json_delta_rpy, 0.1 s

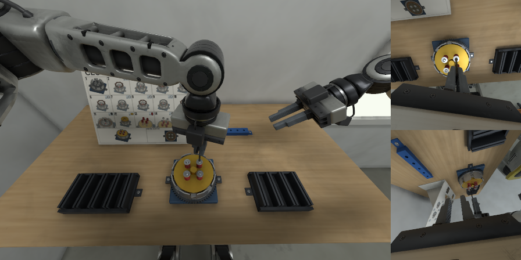R 390 -230 1051, 0 77 -64, -100 0 0, 22. L 314 -10 1019, 0 0 -100, -31 -95 0, 4. Base. Head 0 47. Camera 119 0 1305, 68 0 -73, 0 -100 0

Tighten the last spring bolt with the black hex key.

{"left": {"position": {"x": 1.3, "y": 1.3, "z": 0.0}, "rotation": {"roll": 0.0, "pitch": 0.4, "yaw": -11.8}, "grip": 0.00}}
